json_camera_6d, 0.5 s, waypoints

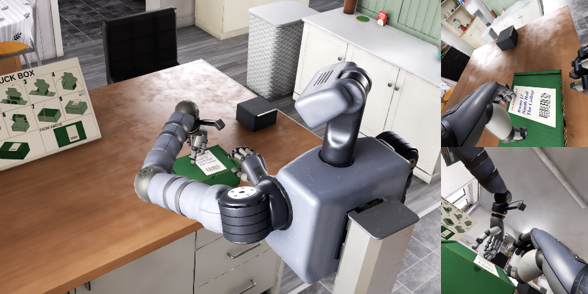R 41 51 1783, -54 -14 83, -17 -95 -27, 28, tips 15 25 124, 21 68 125, 4 68 125, -13 68 121, -27 71 110. L -76 28 1859, -10 88 46, -28 42 -86, 67, tips 15 -6 124, 21 -88 125, 4 -89 126, -12 -87 121, -28 -90 109. Base. Camera 2129, 6 -82 -57
{"right": {"position": [0.041, 0.051, 1.783], "rotation": [-0.826, 0.282, -0.488, -0.166, -0.949, -0.267], "gripper": 0.028, "thumb": [0.015, 0.025, 0.124], "index": [0.021, 0.068, 0.125], "middle": [0.004, 0.068, 0.125], "ring": [-0.013, 0.068, 0.121], "little": [-0.027, 0.071, 0.110]}, "left": {"position": [-0.076, 0.028, 1.859], "rotation": [0.956, 0.213, -0.203, -0.277, 0.421, -0.864], "gripper": 0.067, "thumb": [0.015, -0.006, 0.124], "index": [0.021, -0.088, 0.125], "middle": [0.004, -0.089, 0.126], "ring": [-0.012, -0.087, 0.121], "little": [-0.028, -0.090, 0.109]}, "base": [0.000, 0.000, 0.000]}

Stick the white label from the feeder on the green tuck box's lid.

{"right": {"position": [0.121, -0.018, 1.795], "rotation": [-0.827, 0.278, -0.490, -0.166, -0.951, -0.260], "gripper": 0.028, "thumb": [0.015, 0.025, 0.124], "index": [0.022, 0.068, 0.125], "middle": [0.004, 0.069, 0.126], "ring": [-0.013, 0.069, 0.121], "little": [-0.028, 0.071, 0.109]}, "left": {"position": [-0.067, 0.027, 1.841], "rotation": [0.957, 0.209, -0.202, -0.274, 0.411, -0.870], "gripper": 0.067, "thumb": [0.015, -0.006, 0.124], "index": [0.021, -0.088, 0.125], "middle": [0.004, -0.089, 0.125], "ring": [-0.012, -0.088, 0.121], "little": [-0.028, -0.090, 0.109]}, "base": [0.000, 0.000, 0.000]}
